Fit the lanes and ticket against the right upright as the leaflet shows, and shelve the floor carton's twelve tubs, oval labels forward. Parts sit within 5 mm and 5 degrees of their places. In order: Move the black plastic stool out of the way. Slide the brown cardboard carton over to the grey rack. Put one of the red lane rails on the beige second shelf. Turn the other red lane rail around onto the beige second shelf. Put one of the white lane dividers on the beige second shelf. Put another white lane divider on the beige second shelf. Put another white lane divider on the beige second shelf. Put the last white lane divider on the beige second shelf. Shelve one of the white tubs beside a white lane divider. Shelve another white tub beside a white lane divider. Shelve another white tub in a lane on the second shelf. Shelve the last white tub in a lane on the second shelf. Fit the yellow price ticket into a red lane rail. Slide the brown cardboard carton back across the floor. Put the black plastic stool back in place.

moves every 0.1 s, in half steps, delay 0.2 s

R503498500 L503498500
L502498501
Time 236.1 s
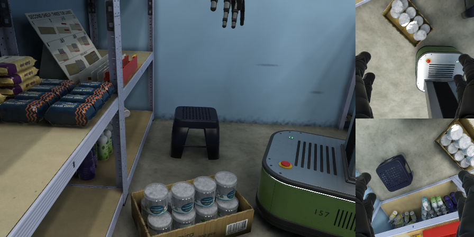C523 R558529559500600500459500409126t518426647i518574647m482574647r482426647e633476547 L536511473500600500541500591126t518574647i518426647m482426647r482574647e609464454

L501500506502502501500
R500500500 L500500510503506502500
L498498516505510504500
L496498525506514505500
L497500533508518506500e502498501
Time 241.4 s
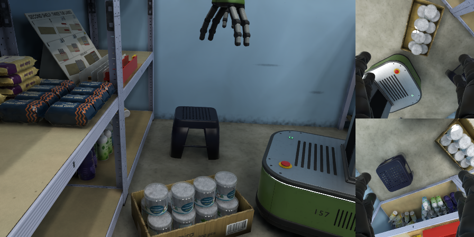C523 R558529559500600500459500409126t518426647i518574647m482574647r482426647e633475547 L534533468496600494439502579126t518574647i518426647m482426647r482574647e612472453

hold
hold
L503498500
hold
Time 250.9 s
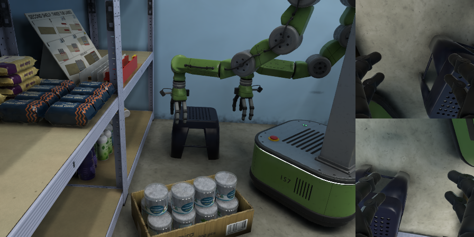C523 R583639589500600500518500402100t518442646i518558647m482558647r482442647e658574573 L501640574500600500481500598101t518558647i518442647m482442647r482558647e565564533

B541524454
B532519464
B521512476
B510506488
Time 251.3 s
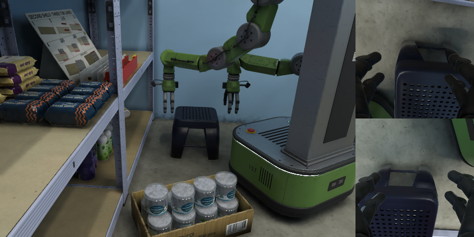C523 R573640610500600500502500400100t518442646i518558647m482558647r482442647e645574582 L490640608500600500497500600101t518558647i518442647m482442647r482558647e546564557

hold
hold
hold
hold
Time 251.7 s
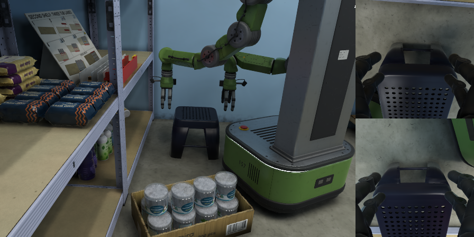C523 R571639616500600500498500400100t518442646i518558647m482558647r482442647e641574585 L488639618500600500502500600101t518558647i518442647m482442647r482558647e542564564

hold
hold
R500530503500502500500 L502528507500502500500
R498564506 L505560514500504500500
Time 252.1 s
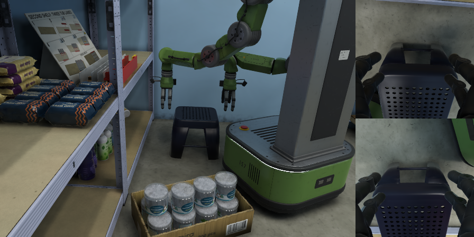C523 R571639616500600500498500400100t518442646i518558647m482558647r482442647e641574585 L488640618500600500502500600101t518558647i518442647m482442647r482558647e542564564

R498578506499502502500 L508576516
R494572505 L509570515502502501500
R488560503500502503500 L515558507502502501500
R483546502 L522546502
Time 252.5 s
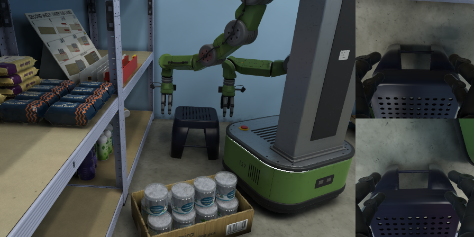C523 R570650617501600500497500400100t518442646i518558647m482558647r482442647e639574586 L488650620501600500504500600101t518558647i518442647m482442647r482558647e539563568

R482526501 L523526500
R482508501 L521508499
R484498501 L517498498
R490494500 L511494499
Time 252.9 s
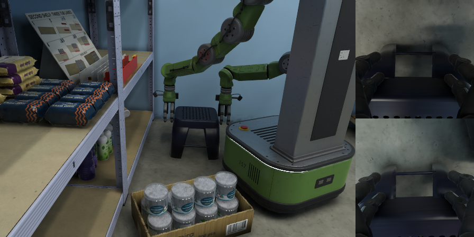C523 R567660618500600500496500400100t518442646i518558647m482558647r482442647e634574588 L492660621501600500504500600101t518558647i518442647m482442647r482558647e539563570

R492484501 L511488499r500499500
R490474503 L511478499
R490464503 L510472497
R489462501 L510472497
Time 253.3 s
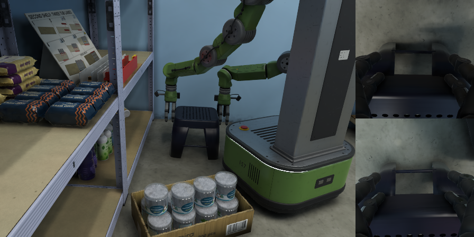C523 R566660618500600499496499400100t518442646i518558647m482558647r482442647e633573588 L493659622499600500504500600101t518558647i518442647m482442647r482559647e541565569

R490474503 L510482497
R490486503
L510500497498500499500
Rm500501500
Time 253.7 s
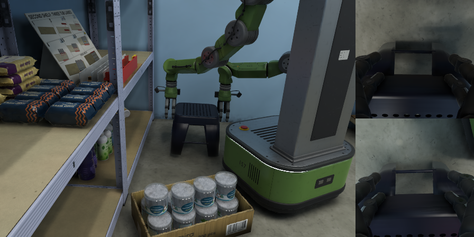C523 R566655618500600500496500400100t518442646i518558647m482558647r482442647e634573588 L494654622499600501505499600101t518558647i518442647m482442647r482558647e543566567

Lm500501499
L508498499r500499499 B500499499
R489490504 B501498497
B503497494
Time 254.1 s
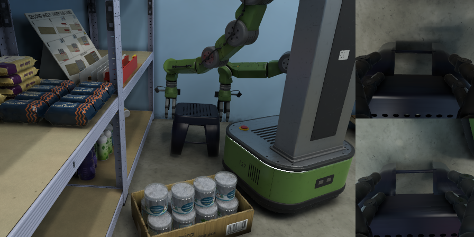C523 R566655617501600500496500400100t518442646i518558647m482558647r482442647e634573588 L494654621499600500505500600101t518558647i518442647m482442647r482558647e543566567

R489490504502500501500 Lr500499500 B504496492
Lm500501500 B504494490
B504493489
R490490503r500499500 B505492487
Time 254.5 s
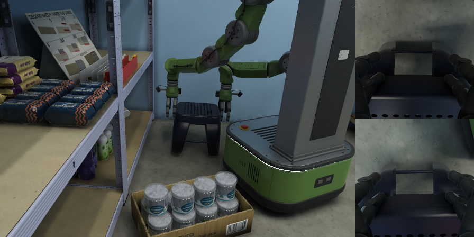C523 R568655620501600500494500400100t518442646i518558647m482558647r482442647e635573589 L495654625499600500506500600101t518558647i518442647m482442646r482558646e544565570

Rm500499500 Lm500501501r500498501 B506492486
B506492486
B506492486
B506492485
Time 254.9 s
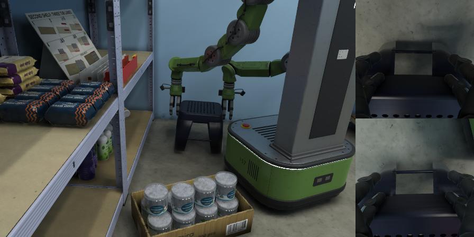C523 R573655625501600500490500400100t518442646i518558647m482558647r482442647e639573592 L501654633499600500510500600101t518558647i518442647m482442646r482558646e547565576

Lm500501500 B506492486
B505492487
B505493489
B504494490
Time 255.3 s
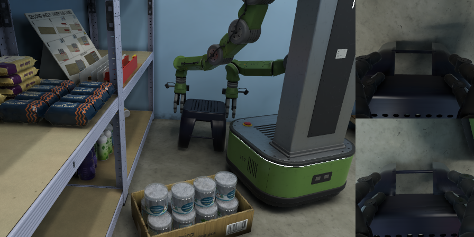C523 R579655631501600500486500401100t518442646i518558647m482558647r482442647e644573595 L507654642499600500514500599101t518558647i518442647m482442647r482558647e551565583

B503496492
B502497495
Rr500499499 B502498497
Lr500497500
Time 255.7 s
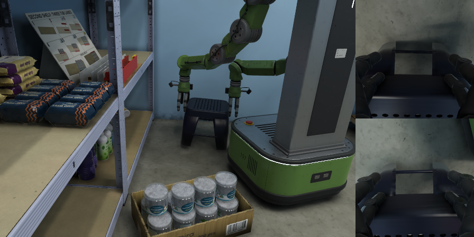C523 R583655635501600500483500401100t518442646i518558647m482558647r482442647e647573597 L512654648499600500517500599101t518558647i518442647m482442647r482558647e554565588

B501499497
B502497494
B504495491
Rr500499500 B505493489
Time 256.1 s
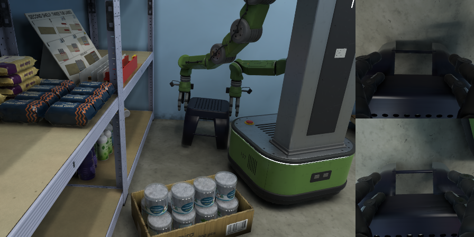C523 R584655636501600500482500402100t518442646i518558647m482558647r482442646e648573598 L513654650499600500518500598101t518558647i518442647m482442647r482558647e555565589

B505492487
B505492486
Rm500500499 B505493487
B505494490
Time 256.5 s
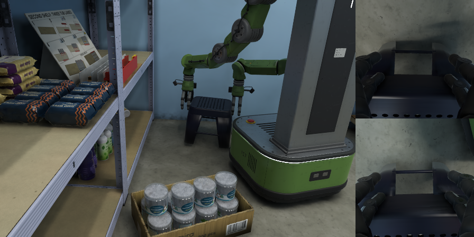C523 R589655640501600500479500402100t518442646i518558647m482558647r482442646e651573600 L519654656499600500521500598101t518558647i518442647m482442647r482558646e558565594

B504495493
Rm500501500 B502497496
hold
Rr500499500
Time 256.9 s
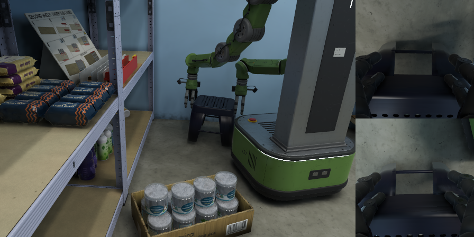C523 R594655644501600500476500403100t518442646i518558647m482558646r482442646e655573602 L524654662499600500524500597101t518558647i518442647m482442647r482558646e562565599

hold
Lr500498501
Lm500502499
hold
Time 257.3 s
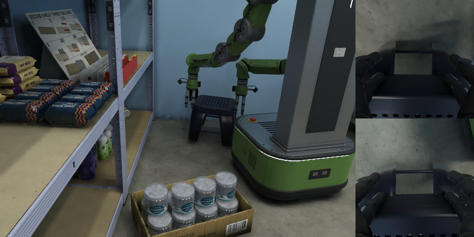C523 R595655645501600500476500403100t518442646i518558647m482558646r482442647e655573602 L524654663499600500524500597101t518558647i518442647m482442647r482558647e562565600

hold
R502490507t500506500i500494500m500494500r500505500 L519500495t500494500i500505500m500506500r500495500
R517490511t500512500i500489500m500488500r500511500 L535500497498498499500t500489500i500511500m500511501r500489500
R542492518500496503500t500512500i500488500m500487500r500512500 L558498500498496499500t500489500i500512500m500514501
R568492523500494503500t500508500i500488500m500486501r500512500 L583500501500494497500t500492500i500512500m500514501r500488500
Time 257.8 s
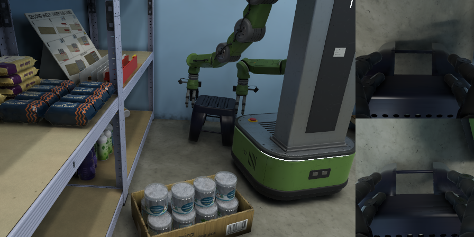C523 R596655645501600499476500403094t518445646i518555647m482558646r482443647e656573602 L526654663499600501524500597095t518555647i518444647m482443646r482558647e562566599

R590492527502494501500t500504500i500488500m500486501r500512500 L604500503500494497500i500512500m500513500r500488500
R601492530502492501500t500503500i500488500m500487500r500512500 L616500504500492497500t500497500i500512500m500512500r500488500
R604492533502492501500t500504500i500488500r500513500 L620500505500492497500t500496500i500512500m500512500r500488500
R607494532502492501500t500506500i500488500m500488500 L622500503498492496500t500495500i500512500m500513500r500487500
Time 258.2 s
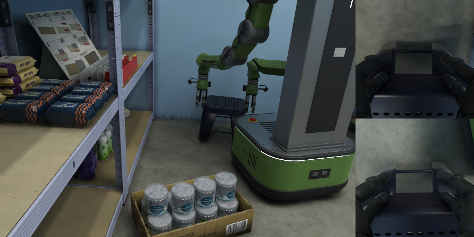C523 R613655649500600499480499402069t518455646i518540647m482550647r482448646e666576598 L542654664499600501520500598071t518546647i518459647m482448646r482553646e570569596

R607494532504492501500t500506500i500488500m500488500 L622498503498492496500t500494500i500512500
R607494532503492500500t500510500i500488500r500513500 L623500505500490497500t500493500i500512500
R607492532502492501500t500511500i500489500m500488500 L623500505500492497500t500489500i500512500r500487500
R604492533502492501500t500512500i500495500 L622498506498492496500t500488500i500506500m500512500r500487500
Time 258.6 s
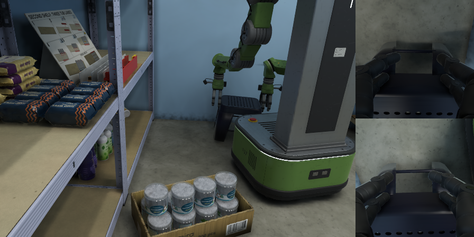C523 R638655655500600499486499401049t518462646i518526647m482548647r482449646e676577592 L566654666499600500514500599051t518540647i518473647m482450646r482551646e578571592

R605494531503492500500t500512500i500495500 L622498506498492496500t500488500i500505500m500512500
R605494531503492500500t500512500 L623498505501492496500t500487500
R606494530502492501500t500505500i500498500m500500499 L625496506501492496500t500494500
R605494531502492501500t500505500m500500499r500512500 L623496507500492497500t500494500m500512500
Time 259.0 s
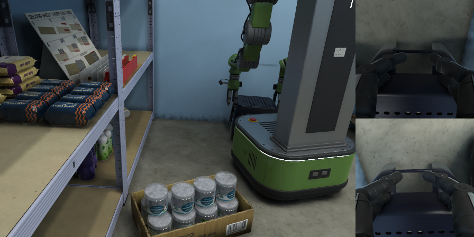C523 R662655661500600499492499400026t518477646i518518647m482548647r482450646e679577589 L589654668498600500508500600028t518526647i518481647m482450647r482550646e585571593

R601496530503492500500t500506498i500490497m500488500r500512500 L621496508498492496500t500497500
R593496524501492498500t500516493i500476489m500469497r500526497 L613494507499492494500m500501500
R569496518t500524488i500465480m500452490r500542490 L592494506
R546498513500496500500t500523488i500470480m500450486r500546487 L566496503501496496500t500499500m500501500r500488500
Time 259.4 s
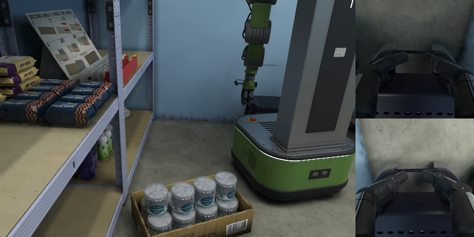C523 R685655668500600500498500400012t518485645i518513645m482551646r482453647e681577592 L612654669498600500502500600019t518518647i518483647m482450647r482549646e593569598

R526502512t500517491i500480487m500460487r500528490 L547504498r500488500
R513508510t500509496i500489494m500481495r500503501 L538510497r500488500
R505520504t500502499i500498499m500507504r500485507 L526520500r500488500
R497528500t500489504i500517506m500510509r500486510 L517526498
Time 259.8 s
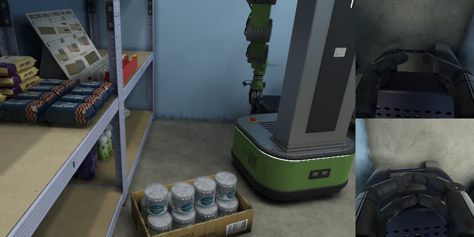C523 R696656670501600500502500400000t518492642i518502641m482509638r482495637e683576596 L623655670498600500497500600018t518517647i518483647m482451647r482548647e599567602

R496522499t500489504m500511510r500486510 L511516499
R498518493m500509509r500490507 L507506498r500489500
R506512492m500508506r500494504 L495504496m500501500r500488500
R513504493i500501501m500507504 L486502495
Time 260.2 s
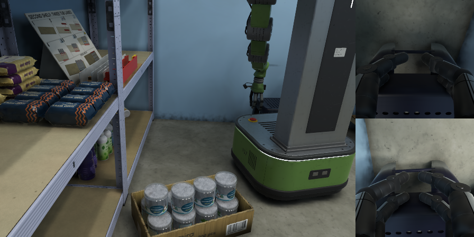C523 R697659672500600500501500400017t518483646i518516646m482515646r482481647e683576599 L624659671499600500497500600018t518517647i518483647m482450646r482546647e600566604

R515488497t500501500r500501500 L482488496r500488500
R514468498i500499500m500498498r500505498 L483468502r500488500
R502444497m500495497r500505497 L486450499r500488500
R485430493m500495496r500504497 L484438495r500487500
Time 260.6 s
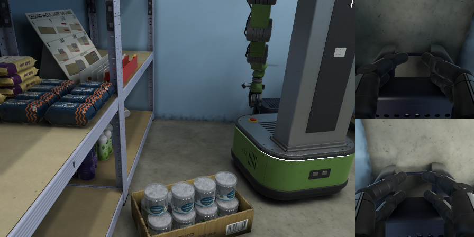C523 R700659671500600500500500400021t518481647i518518647m482522651r482478650e684577598 L622658671500600500499500600018t518517647i518483647m482450646r482534647e599567603

R448444485t500501500i500499500 L461446485t500499499i500502499m500503500r500498499
R412470472 L433466476t500492497i500512496m500515500r500491497
R386486464499502502500 L408484469499502502500t500501500i500501500m500503500r500497500
R373492462 L393492465t500502501i500498501m500505500r500496501
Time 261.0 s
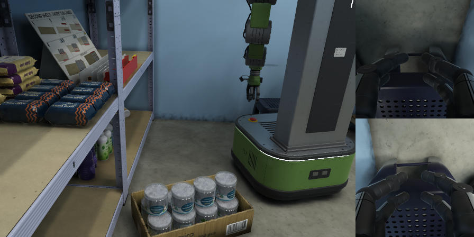C523 R693647669500600501500501400019t518483647i518518647m482517647r482483646e682576594 L615647668500600501500499600016t518516646i518484646m482452646r482523647e595569597

R367496460 L387496463i500494502m500506500r500498501
R365496458499502502500 L385498461500502500500m500512500
R364496457 L387498460m500512500
R365494458 L388498461499502502500m500512500
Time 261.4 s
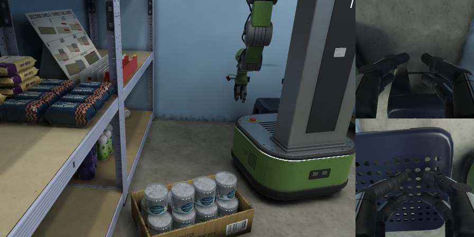C523 R667646660501600500499500400018t518483647i518517647m482517646r482483646e680576585 L593645661501600501501499600016t518516647i518484647m482461646r482518647e587572586

R368496458499502504500 L390498462499502502500m500512500
R372496459 L396498464499502502500m500512500
R389496464 L412498470t500495498i500507497m500506498r500493498
R410496473499502502500 L429498477t500501500i500499500m500506500r500499500
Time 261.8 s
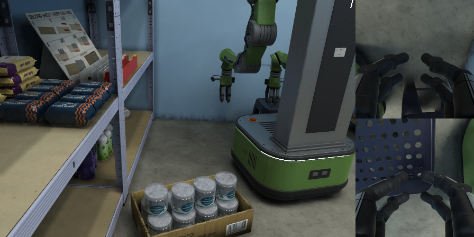C523 R639645651501600500498500400018t518483647i518517647m482517646r482483646e680576586 L570644653501600501502499600017t518517647i518483647m482475647r482518646e582573577

R436498481 L449498483t500501500i500499500
R461498488 L469498488r500503501
R482498494 L485498493
R494498498500500503500
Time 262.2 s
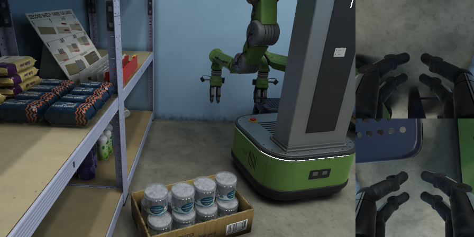C523 R622645646501600500497500400018t518483647i518517647m482517646r482483646e675576590 L557644648501600500503500600016t518516646i518484646m482482646r482516646e580573575

hold
hold
L500500500500502500500
B496501501
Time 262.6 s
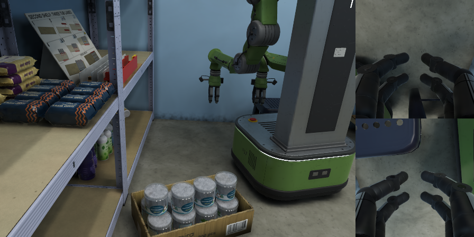C523 R620644646500600500497500400018t518483647i518517647m482517646r482483646e674576591 L555644648500600500503500600017t518517646i518484646m482483647r482517646e580573575

B488502504
B479503506
B471504509
B463505511
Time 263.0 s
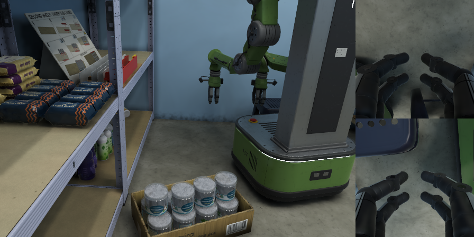C523 R620645642500600500497500400018t518483647i518517647m482517646r482483646e674576589 L555644644501600500503500600017t518517646i518484646m482483647r482517646e580573573

L501498498 B456506514
B449507515
B444508517
B439509519
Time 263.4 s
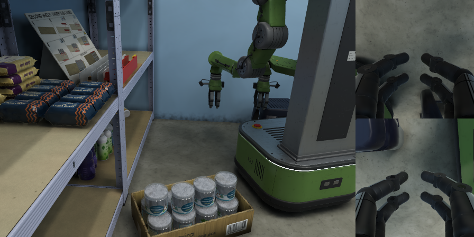C523 R619644625499600500501500400018t518483647i518517647m482517646r482483646e675576575 L553644624501600500499500600017t518517646i518484646m482483647r482517646e581573556

B434509521
B431509521
B430509521
B429510522
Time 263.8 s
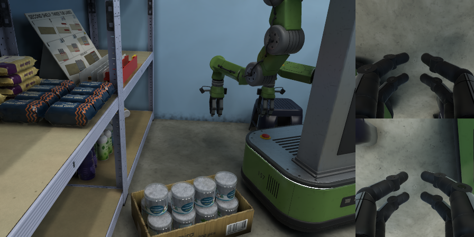C523 R617644597500600500507500400018t518483647i518517647m482517646r482483646e676576551 L552644592501600500494500600017t518517646i518484646m482483647r482517646e583573527

B429510522
B430510522
B432509521
B436509520
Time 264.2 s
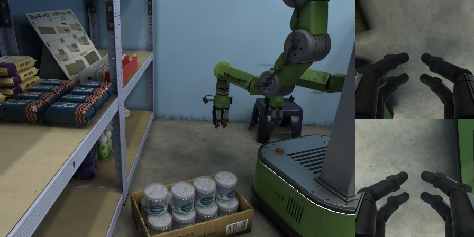C523 R618644565500600500513500401018t518483647i518517647m482517646r482483646e680576523 L553644557501600500487500599017t518517646i518484646m482483647r482517646e589573493

B441508518
B446507516
R500500500 B451507515
B458506513
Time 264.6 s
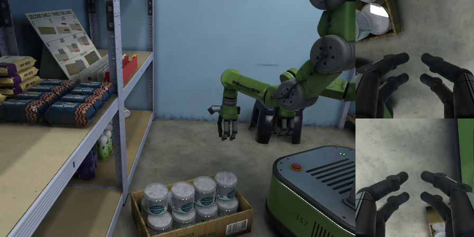C523 R620644537500600500519500402018t518483647i518517647m482517646r482483646e684576498 L556644525501600500481500598017t518517646i518484646m482483647r482517646e595573463

B466505511
B474504508
B482503505
B491501502
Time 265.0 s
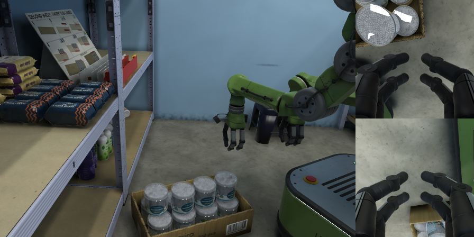C523 R622644520499600500522500403018t518483647i518517647m482517646r482483646e688576482 L559644505500600501478500598017t518517646i518484646m482483647r482517646e601573443

B497504502
B499512504
B497524507
B495536510
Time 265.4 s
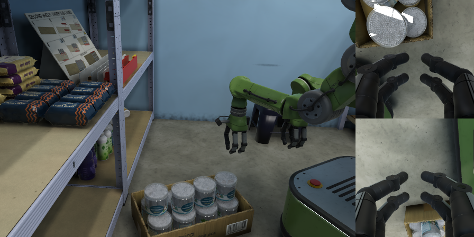C523 R622644515499600500523500403018t518483647i518517647m482517646r482483646e689576477 L559644500500600500477500597017t518517646i518484646m482483647r482517646e602573437

B493546514
B492554516
B491560518
B491564519
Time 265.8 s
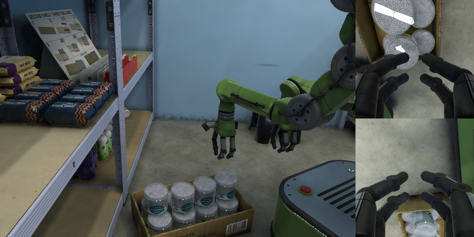C523 R606644504499600500527500404018t518483647i518517647m482517646r482483646e677576469 L543644487500600500474500596017t518517646i518484646m482483647r482517646e591573427

B490565520
B490564519
B491561518
B492556517
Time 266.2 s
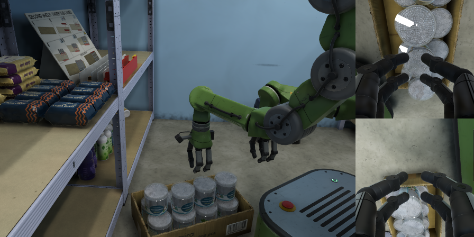C523 R580644484500600500532500405018t518483647i518517647m482517646r482483646e653576453 L519644463501600500468500595017t518517646i518484646m482483647r482517646e570573406

B493548514
B495538511
B496527508
B498515505
